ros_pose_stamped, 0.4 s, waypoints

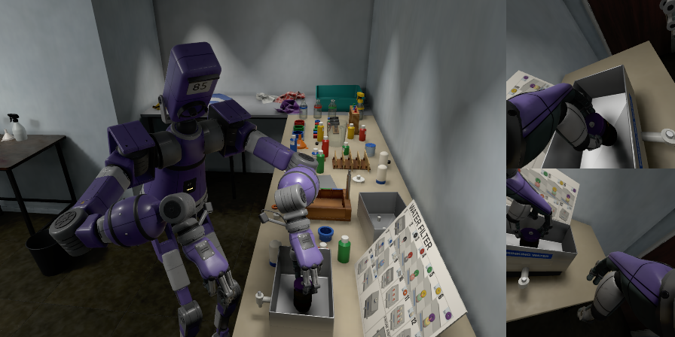R 560 -200 194, 0 0 -100, 100 9 0, 55, tips 15 12 125, 24 81 126, 6 81 125, -10 40 66. L 632 14 142, 0 0 -100, -96 29 0, 41, tips 15 -19 124, 24 -75 125, 6 -75 125, -10 -43 56. Base. Camera 1137 -498 818, -73 53 -43, 60 80 -4
right_pose: {position: {x: 0.5595, y: -0.1999, z: 0.1941}, orientation: {x: -0.674, y: -0.738, z: -0.002, w: 0.001}}
right_gripper: {position: 0.0546}
right_thumb: {thumb_x: 0.0152, thumb_y: 0.0118, thumb_z: 0.1246}
right_index: {index_x: 0.0240, index_y: 0.0814, index_z: 0.1255}
right_middle: {middle_x: 0.0063, middle_y: 0.0814, middle_z: 0.1251}
right_ring: {ring_x: -0.0101, ring_y: 0.0402, ring_z: 0.0661}
left_pose: {position: {x: 0.6317, y: 0.0137, z: 0.1415}, orientation: {x: -0.597, y: 0.802, z: 0.001, w: 0.001}}
left_gripper: {position: 0.0406}
left_thumb: {thumb_x: 0.0150, thumb_y: -0.0190, thumb_z: 0.1242}
left_index: {index_x: 0.0237, index_y: -0.0747, index_z: 0.1252}
left_middle: {middle_x: 0.0064, middle_y: -0.0745, middle_z: 0.1251}
left_ring: {ring_x: -0.0101, ring_y: -0.0428, ring_z: 0.0559}
base: {forward: 0.0000, left: 0.0000, turn_left: 0.000}

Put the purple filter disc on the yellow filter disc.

right_pose: {position: {x: 0.5595, y: -0.1996, z: 0.1942}, orientation: {x: -0.674, y: -0.738, z: -0.002, w: 0.001}}
right_gripper: {position: 0.0547}
right_thumb: {thumb_x: 0.0152, thumb_y: 0.0111, thumb_z: 0.1246}
right_index: {index_x: 0.0241, index_y: 0.0816, index_z: 0.1256}
right_ring: {ring_x: -0.0100, ring_y: 0.0402, ring_z: 0.0662}
left_pose: {position: {x: 0.6318, y: 0.0138, z: 0.1306}, orientation: {x: -0.597, y: 0.802, z: 0.001, w: 0.001}}
left_gripper: {position: 0.0256}
left_thumb: {thumb_x: 0.0169, thumb_y: -0.0361, thumb_z: 0.1212}
left_index: {index_x: 0.0226, index_y: -0.0661, index_z: 0.1232}
left_middle: {middle_x: 0.0063, middle_y: -0.0679, middle_z: 0.1237}
left_ring: {ring_x: -0.0101, ring_y: -0.0429, ring_z: 0.0558}
